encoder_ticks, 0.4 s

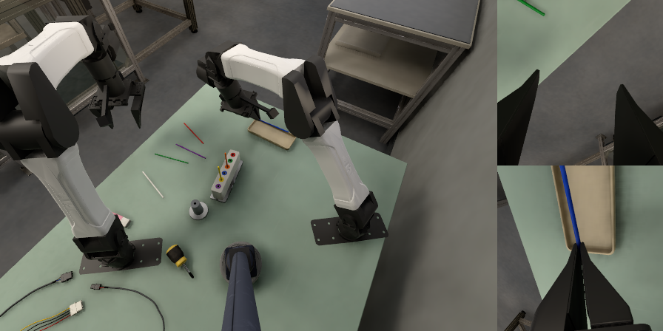R joints 39 45 58 79 112 -15, 424 -98 68, 21 -31 -93, -78 52 -35, 3. L joints 2 23 77 78 92 -1, 399 295 116, 3 4 -100, 6 100 4, 75. Camera -92 -8 630, 52 -6 -85, -12 -99 0
2496,2563,2706,2945,3324,1877,3,2073,2314,2926,2935,3097,2033,75

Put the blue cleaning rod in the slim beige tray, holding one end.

2490,2584,2693,2944,3334,1877,0,2073,2314,2926,2935,3097,2033,75
